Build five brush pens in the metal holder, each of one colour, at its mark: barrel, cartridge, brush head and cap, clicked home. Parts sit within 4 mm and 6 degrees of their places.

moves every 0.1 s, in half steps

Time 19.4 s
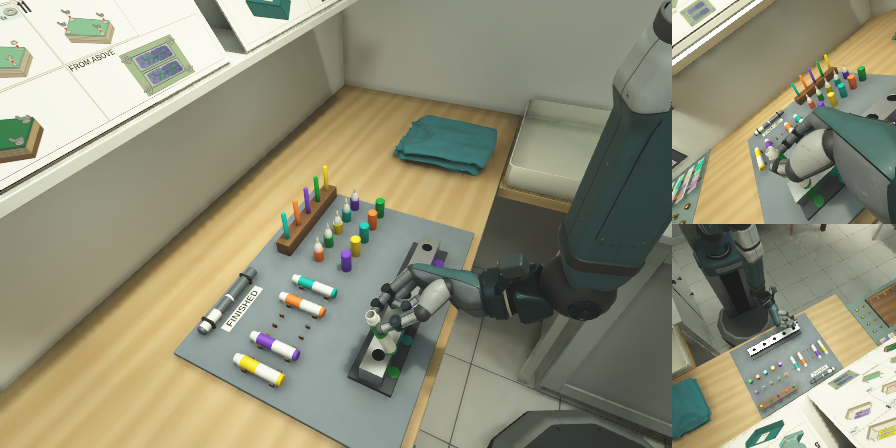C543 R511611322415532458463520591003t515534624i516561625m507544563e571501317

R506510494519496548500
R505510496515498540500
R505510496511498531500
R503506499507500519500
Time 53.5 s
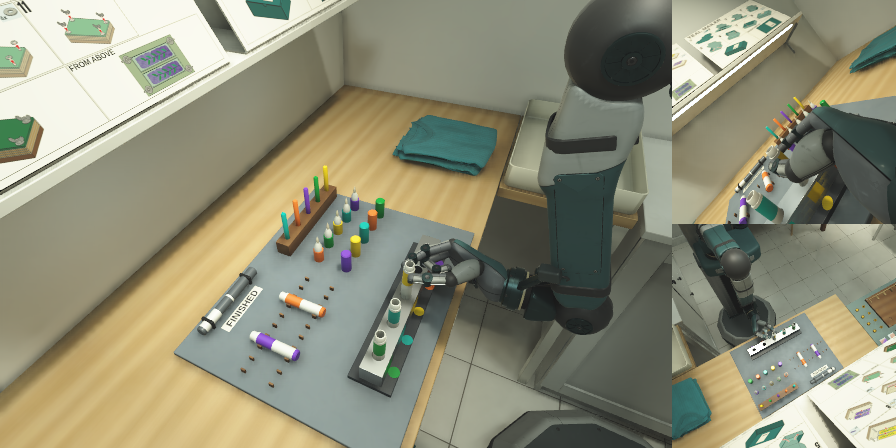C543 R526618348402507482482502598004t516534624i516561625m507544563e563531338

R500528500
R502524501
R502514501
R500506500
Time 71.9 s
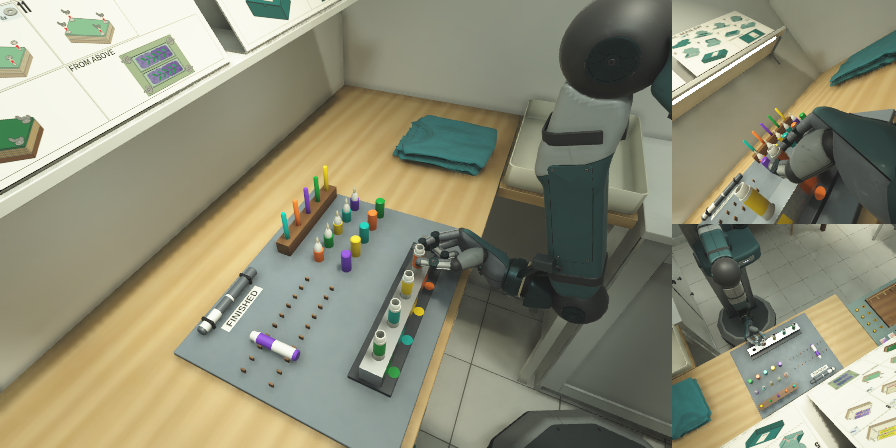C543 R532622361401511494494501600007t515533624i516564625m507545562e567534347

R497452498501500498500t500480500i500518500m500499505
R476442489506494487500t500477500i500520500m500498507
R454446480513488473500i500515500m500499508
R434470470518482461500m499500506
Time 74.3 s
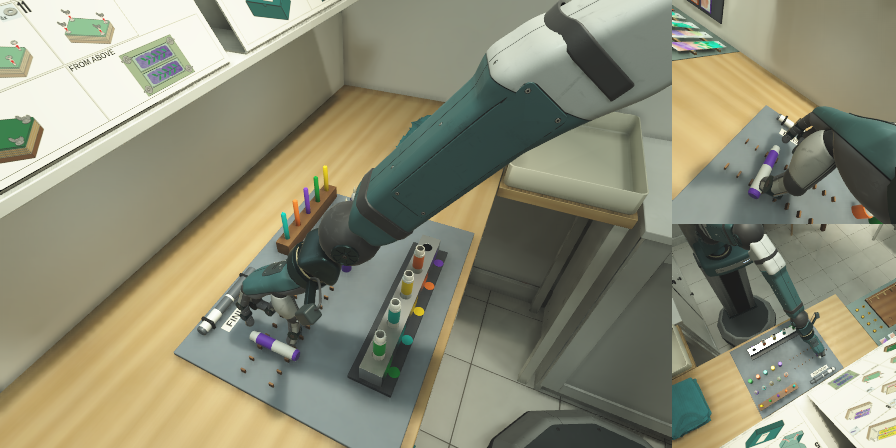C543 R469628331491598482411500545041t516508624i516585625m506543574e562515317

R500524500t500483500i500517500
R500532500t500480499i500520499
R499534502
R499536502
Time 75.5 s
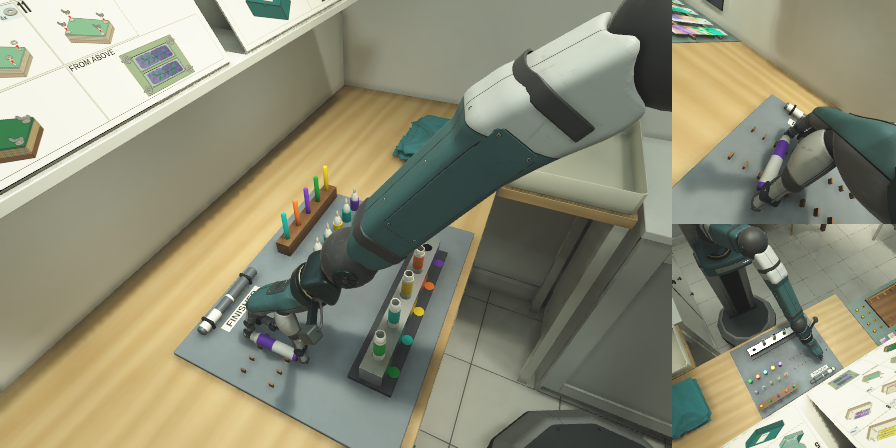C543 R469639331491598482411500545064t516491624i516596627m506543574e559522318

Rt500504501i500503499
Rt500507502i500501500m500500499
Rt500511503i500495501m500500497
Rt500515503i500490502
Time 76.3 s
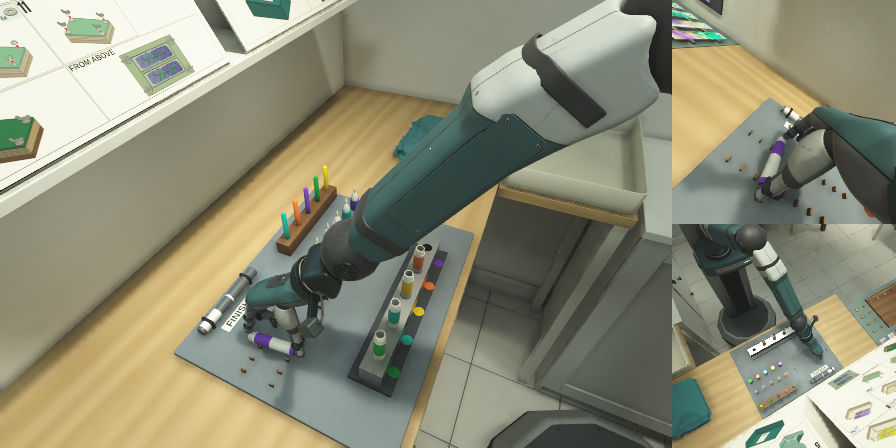C543 R470634331491598483411500545050t516502626i516590628m506544569e560519318

R553448536507498497500t500510501i500493501m500500497
R574454552509498494500i500498500m500500497
R582458557510498492500t499493498i499511497m500500507
R569468549509498494500i499509497
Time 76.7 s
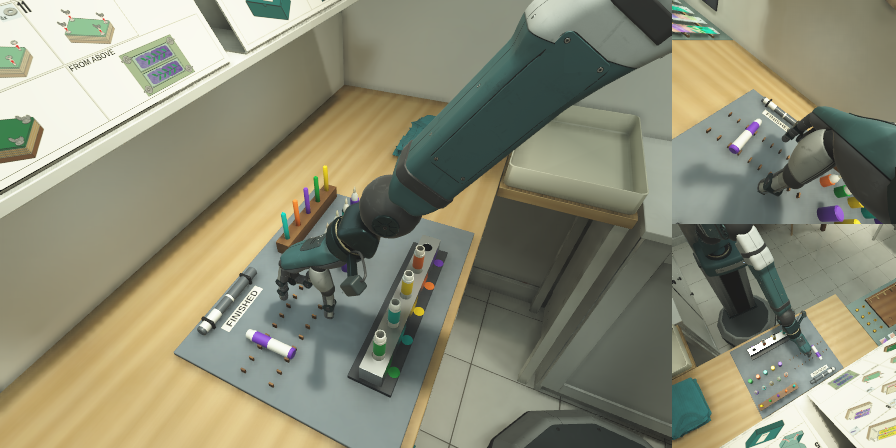C543 R485624342494599489410500544048t515504626i515591627m506543570e568506321

R535484527t500493498i500506498
Rt500499499i500499499
Rt500502500i500496500
Rt500503500i500496500
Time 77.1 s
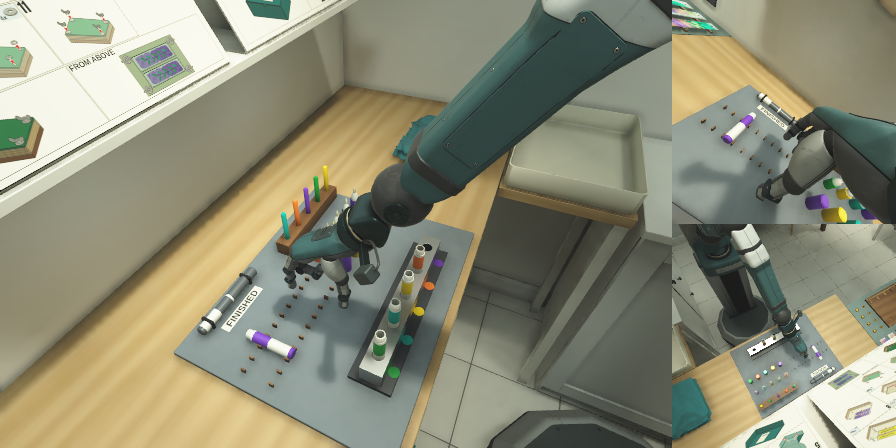C543 R487623344495599490410500544052t515501625i515592626m506544574e571503322

Rt500503500i500496500
R500500500t500503500i500496500
Rt500503500i500496500
Rt500503500i500496500
Rt500503500i500496500
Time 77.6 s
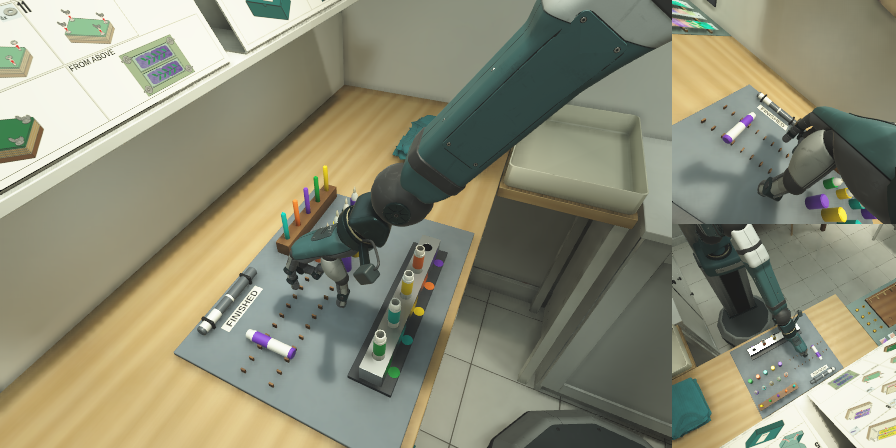C543 R487623344495599490410500544045t515505625i515586626m506544574e571503322

Rt500503500i500496500
Rt500503500i500496500
Rt500503500i500496500
Ri500495500
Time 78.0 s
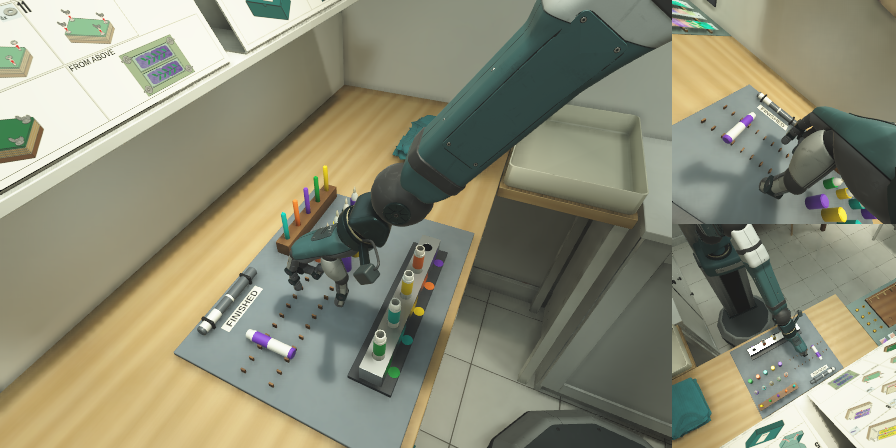C543 R487623344495599490410500544039t515508625i515581626m506544574e571503322

Rt500503500i500495500
Ri500495500
Rt500503500i500494500
Rt500503500i500494500
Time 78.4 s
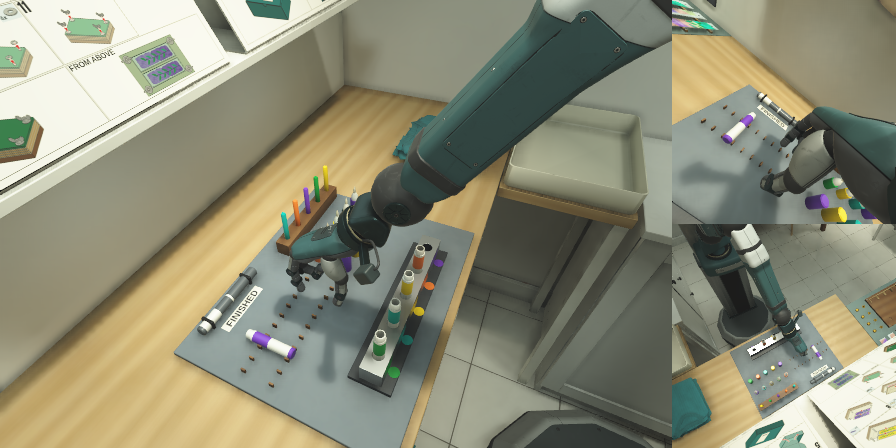C543 R487623344495599490410500544033t515511625i515575626m506544574e571503322

Rt500504500i500494500
Rt500504500i500494500
Rt500505500i500494500
Rt500505500i500494500
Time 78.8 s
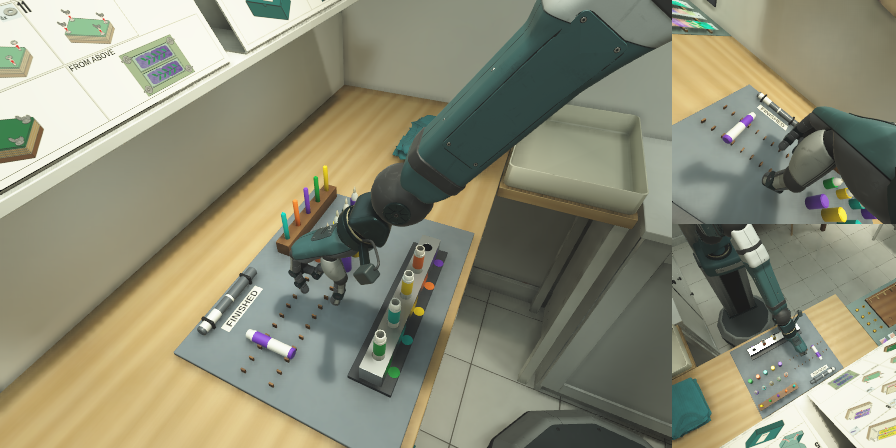C543 R487623344495599490410500544025t515516625i515568626m506544574e571503322

Rt500505500i500494500
Rt500506500i500494500
Rt500506500i500494500
Rt500506500i501493500
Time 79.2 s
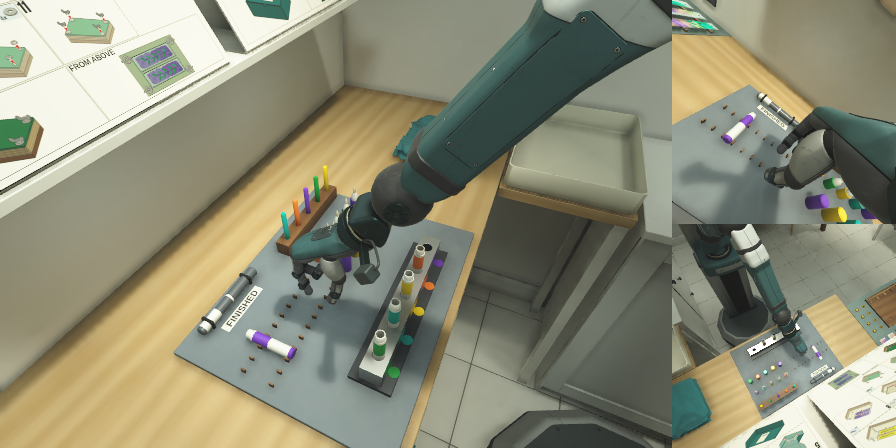C543 R487623344495599490410500544015t515522625i515561626m506544574e571503322

Rt500506500i501493500
Rt500506500i501493500
Rt500506499i501493499
Rt500506499
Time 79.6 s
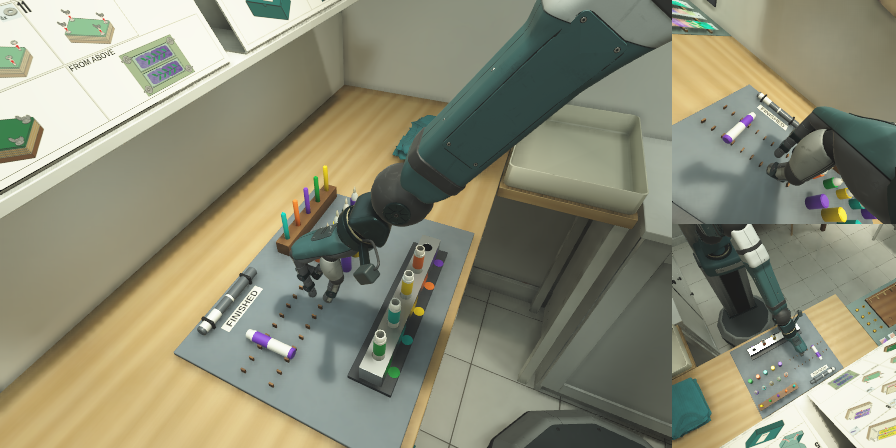C543 R487623344495599490410500544004t515529625i517553626m506544574e571503322

Rt500506500
hold
R497500498t500497500i499509501
R481504488499500502500t500483500i498526500
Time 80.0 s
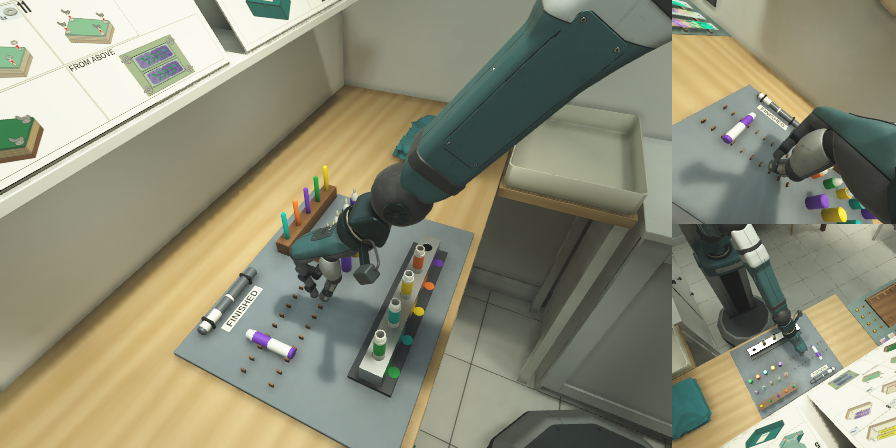C543 R487623344495599490410500544000t515534625i517552625m506544574e570503322

R468510480496500502500t500472500i499533501
R465512477496500502500t500464500i499541499
R470510481496502502500t500469498i500534497
R476506485496502502500t500479498
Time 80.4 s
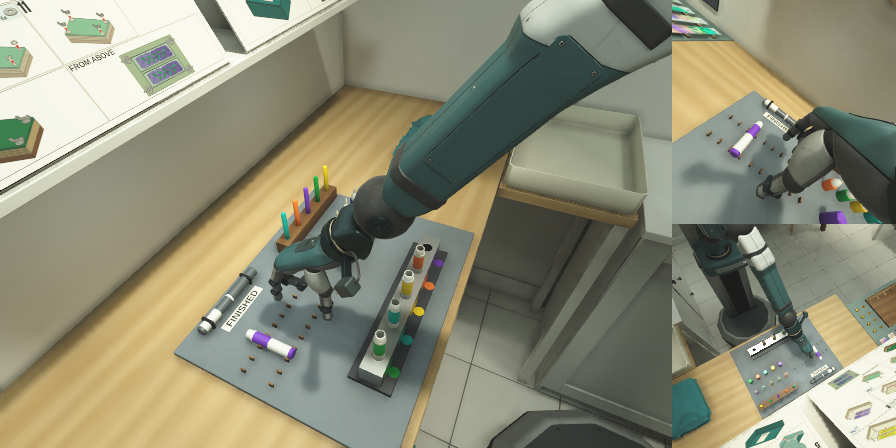C543 R481626340494599487410500544058t515497625i515597626m506544574e567508321

R480506487i500509498
R481506488499500502500
R483506489499500502500
R485506490499500502500
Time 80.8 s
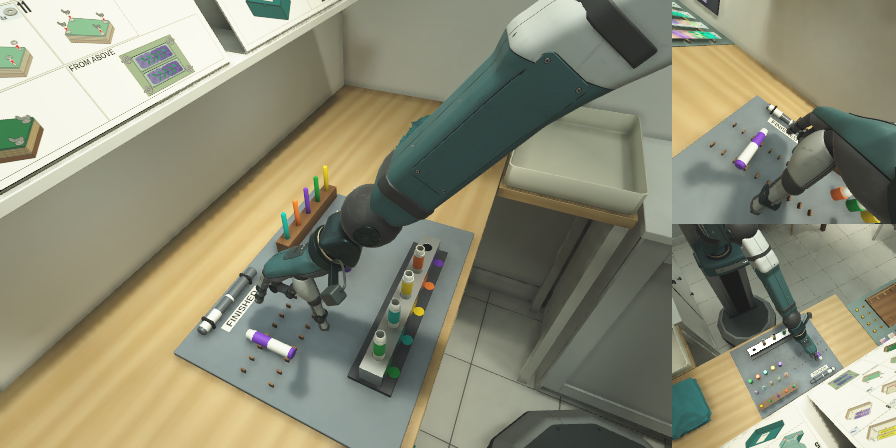C543 R477627337493599486410500545072t515488623i515606624m506544574e565510320

R485506490497500501500
R483506489497502501500
R482506491
R483506489499500502500
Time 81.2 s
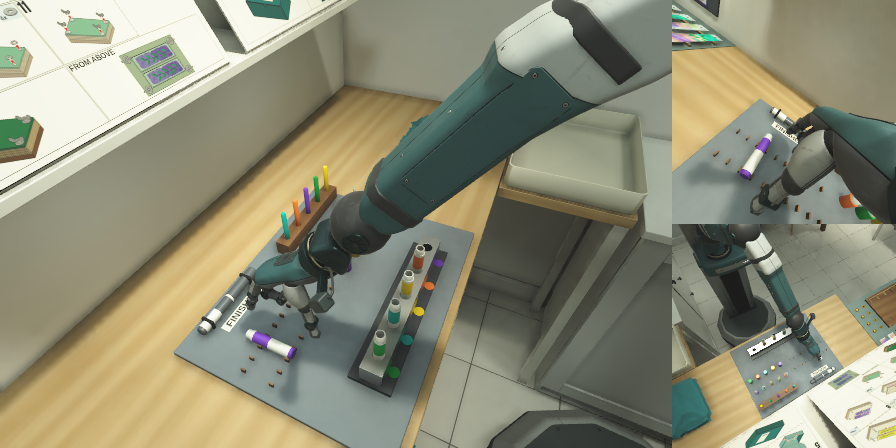C543 R473628335492598484411500545072t515488623i515606624m506544574e563513319

R483506489499500502500
R483506489
R485506490497502501500
R485506490
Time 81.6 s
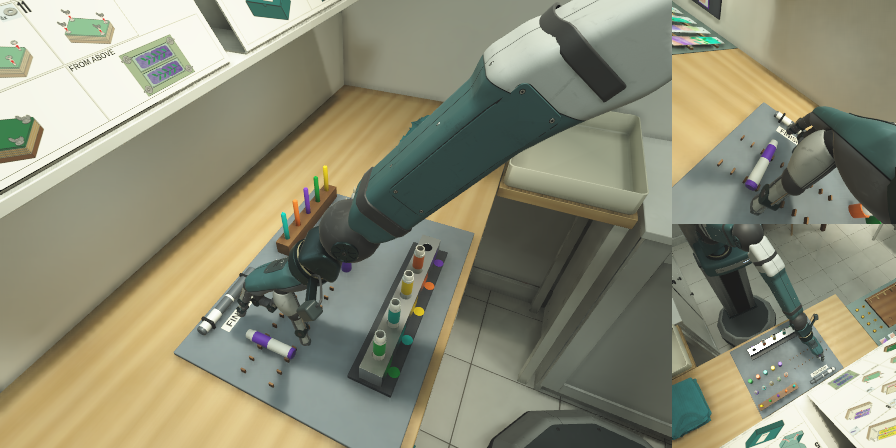C543 R470630333492598483411500545072t515488623i515606624m506544574e562516318

R487504491499500502500
R492502495
hold
hold
hold
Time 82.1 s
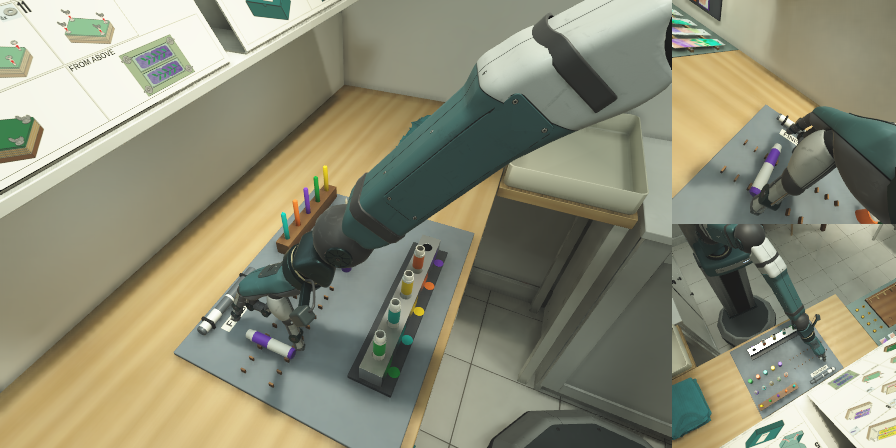C543 R468630332491598482411500545072t515488623i515606624m506544574e561517318

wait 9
R500512500
R499524502
R499530502
R500528500
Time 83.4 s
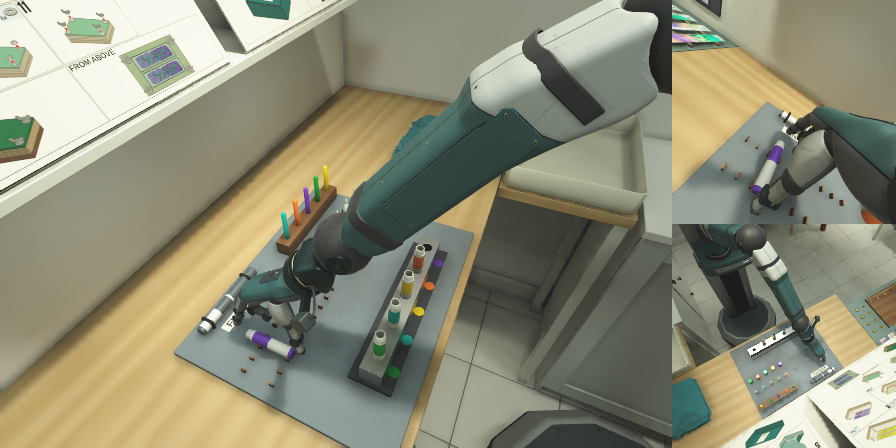C543 R467634332491598482411500545072t515488623i515606624m506544574e560520318

R501526498
R500522500
hold
R500504500
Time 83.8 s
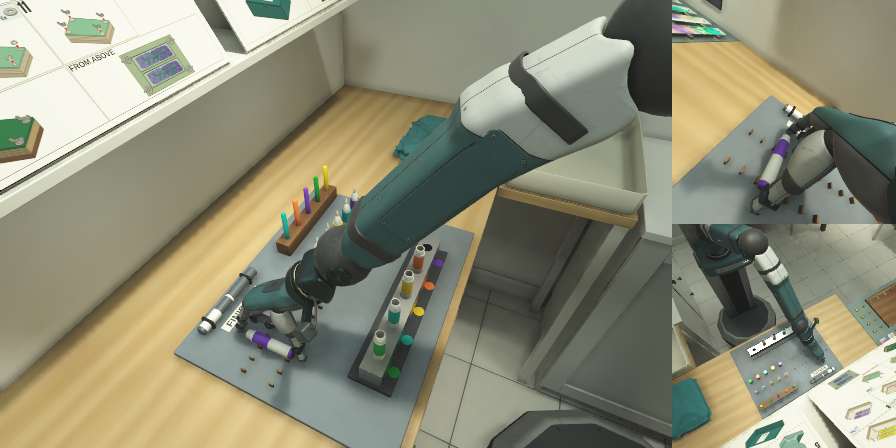C543 R468639332491598482411500545072t515488623i515606624m506544574e558523318

hold
hold
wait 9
Rt500510502i500490502
hold
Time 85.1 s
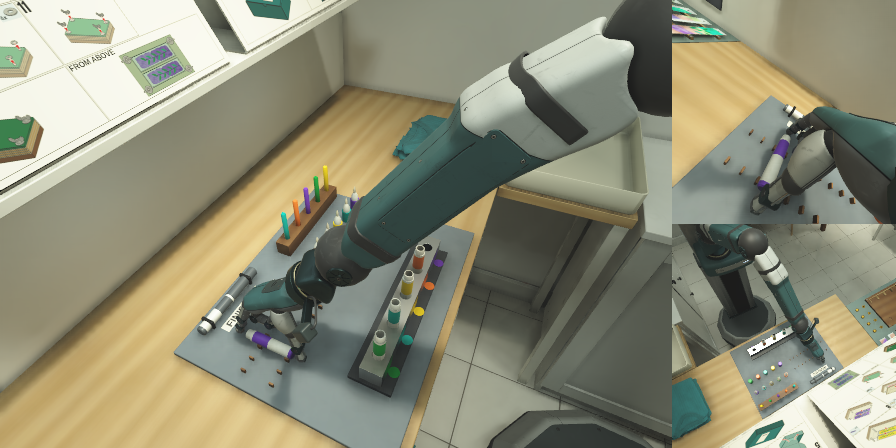C543 R468639332491598482411500545069t515489623i515603624m506544574e558523318

Rt500509501i500491501
Rt500505500i500495500
Rt500503501i500497501
Rt500508502i500492502m500500497
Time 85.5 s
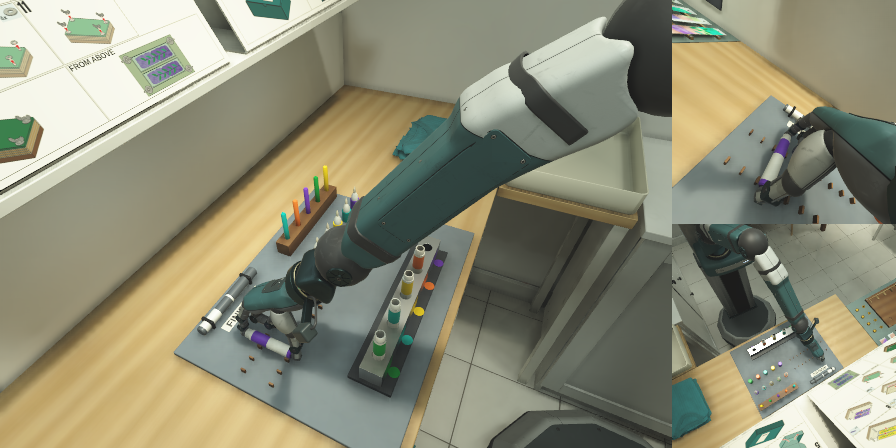C543 R468639332491598482411500545059t515496624i515596625m506544574e558523318

Rt500514502i500487502
Rm500500497
R502492501m500500497
R504470505m500500497
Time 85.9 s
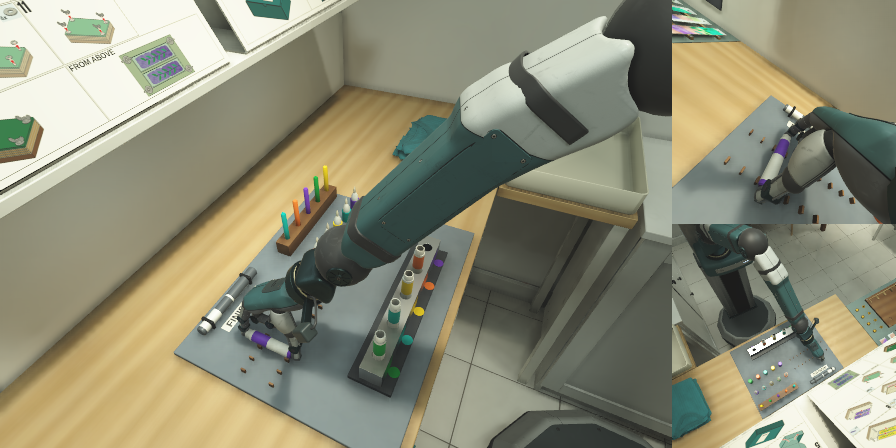C543 R468638332491598482411500545057t515497625i515595626m506544571e558523318

R515452514m500500497
R542450534504500498500
R565458554508498495500m500500497
R578464564512498493500
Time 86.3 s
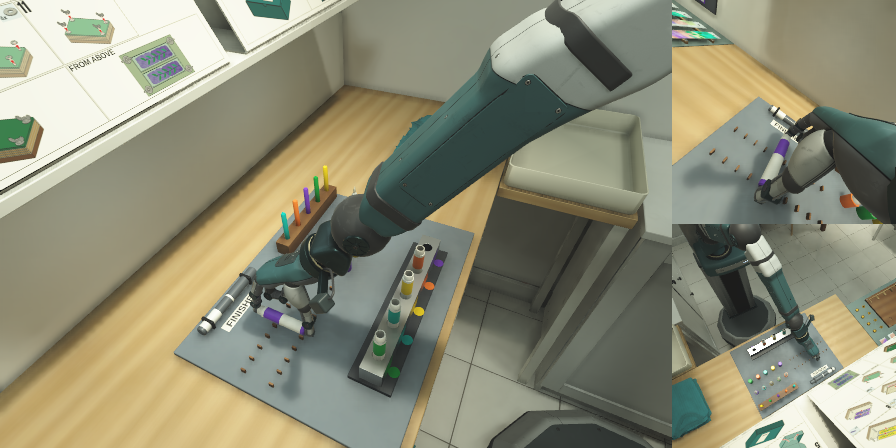C543 R475629338492599486411499545057t515497625i515595626m506544567e564512320

R580466568512498493500
R580466568512500493500m500500497
R577464568512500493500
R576460570512500493500
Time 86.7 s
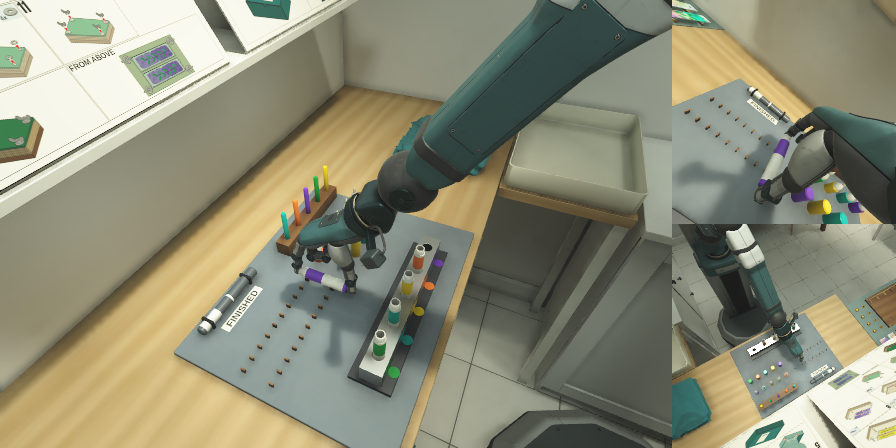C543 R492621352496600494410499545057t515497625i515595626m506544564e573501326

R576460570512500493500m500501499
R580464568512500493500
R584472565512500493500
R590486560512500493500
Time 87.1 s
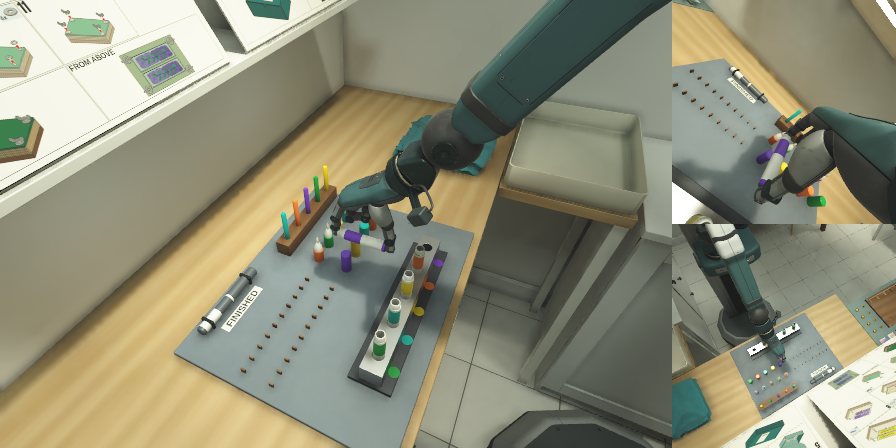C543 R509614366500600503411499545058t515497625i515595626m506545563e584492329

R596504550512500493500
R599528535510500495500
R593546521509500496500
R577554513508500495500
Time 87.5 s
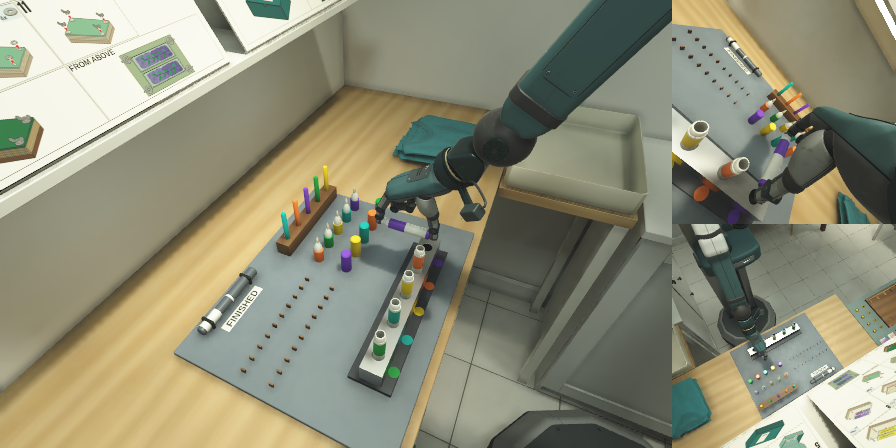C543 R528619374504599511411499545058t515497625i515595626m506545563e590490334

R556552509505500496500
R530544505
R512532503
R502516501
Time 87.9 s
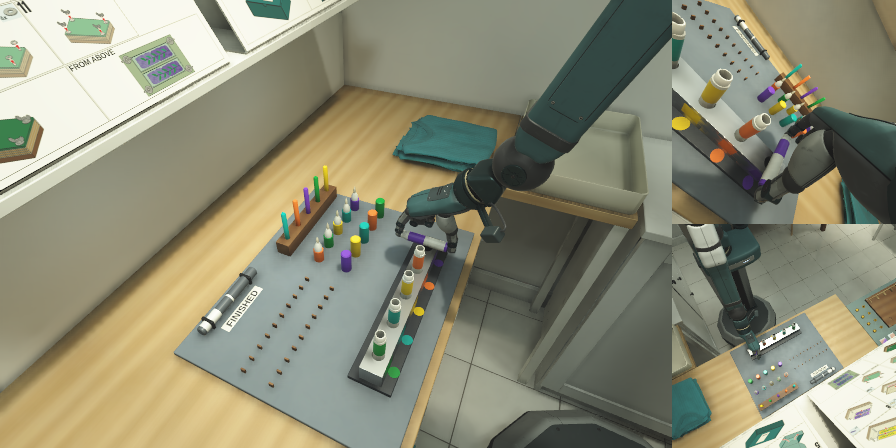C543 R536628375506599513411499545058t515497625i515595626m506545563e588494338

hold
R500500500
hold
Rt500508501i500492501
R500498500t500502500i500498500
